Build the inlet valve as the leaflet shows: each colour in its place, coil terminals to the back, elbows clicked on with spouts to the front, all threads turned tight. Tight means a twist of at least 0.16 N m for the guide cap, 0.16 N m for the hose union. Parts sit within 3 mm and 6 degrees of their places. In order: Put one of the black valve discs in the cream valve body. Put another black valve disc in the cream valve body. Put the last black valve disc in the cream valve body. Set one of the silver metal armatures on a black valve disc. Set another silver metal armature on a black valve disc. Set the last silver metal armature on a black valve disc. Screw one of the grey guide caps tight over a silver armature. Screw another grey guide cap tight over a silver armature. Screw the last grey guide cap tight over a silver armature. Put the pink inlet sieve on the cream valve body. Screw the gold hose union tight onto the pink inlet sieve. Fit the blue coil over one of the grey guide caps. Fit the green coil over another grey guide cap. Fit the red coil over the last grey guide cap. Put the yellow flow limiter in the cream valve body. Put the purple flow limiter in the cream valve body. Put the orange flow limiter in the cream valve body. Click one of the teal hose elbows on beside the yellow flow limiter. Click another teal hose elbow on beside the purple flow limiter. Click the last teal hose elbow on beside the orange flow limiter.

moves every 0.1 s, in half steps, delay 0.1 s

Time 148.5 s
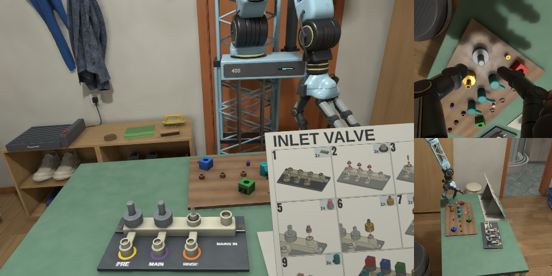C526 R580592443504600495552493415047t500463676i530625657m500533678r470625657e560419498

R500534500t500510500m500495500
R501532502t500505500m500495500
R500528500t500501500m500498500
R498520501t500504499i500498502m500491498r500498502
R499514498t500501500i500500499m500499500r500501500
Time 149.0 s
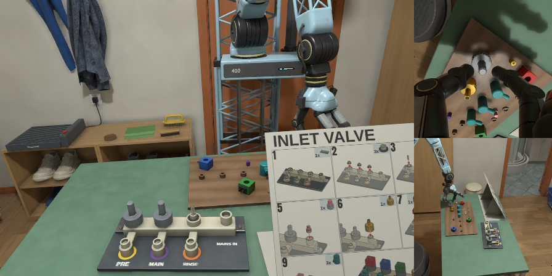C526 R580600443504600495552494415029t500472676i530625657m500525678r470625657e561424491

Rt500504499i500499501m500494498r500499501
R500502500t500500501i500501499m500502501r500500499
Ri500504496
Ri500503497m500503501r500503497
Rt500501500i500502498m500499500r500504496
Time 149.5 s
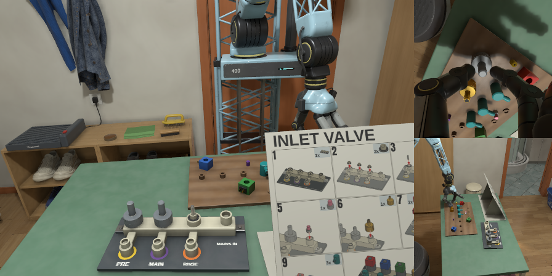C526 R580602443504600494552493415025t500474676i530623659m500523678r470620661e562425489

R498500501t500505500m500495500
Rt500506500m500495500
Rm500495500
Rt500505500m500495500
Rt500505500m500495500
Rt500505500m500495500
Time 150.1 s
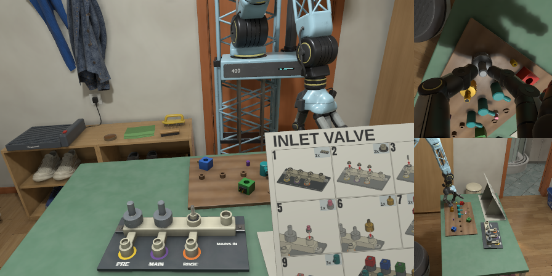C526 R580602443504600494552493415014t500480676i530622659m500517678r470620661e562425489

Rt500503499i500502498m500495498r500504496
Rt500509496i500499501m500486494r500501499
Rt500514493i500495504m500478489r500497502
R500496500t500515493i500492506m500477489r500495504
R497480500t500515493i500491507m500476489r500494504
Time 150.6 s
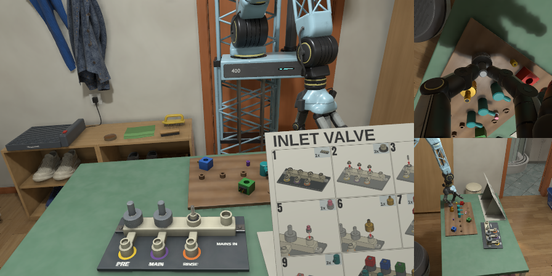C526 R580602443504600494552493415009t500483676i530619662m500515678r470615665e562425489

R492460496500498500500t500515494i500492506r500496503
R477446483499478498500i500492505e462472532
R461442469500458500500
R450448458500452500500i500495503r500500499
R443460453500452500500i500493504r500499500
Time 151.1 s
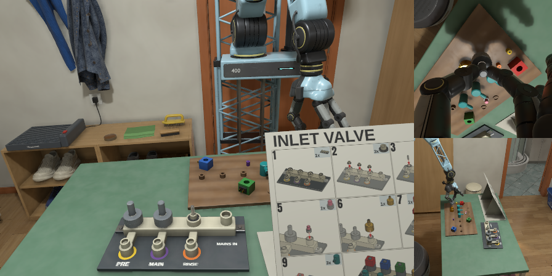C526 R574590439505600495569493428009t500483675i530606671m500515678r470609670e554420496

R436466451500454500500
R429472444502454499500r500494503
R421474437502454499500i500497501r500493504
R417480433500456500500i500497501r500493504
R417484433500456500500i500497501r500494503
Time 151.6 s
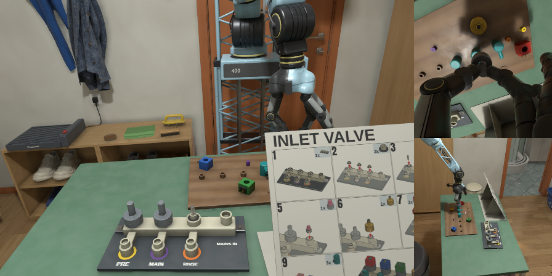C526 R555581423507600498593493464009t500483675i530599675m500515678r470602673e534421495

R419488434500458500500i500496501
R416490434498460501500
R416492434497460500500i500498501r500497501
R417494433499460498500
R417498433500460500500
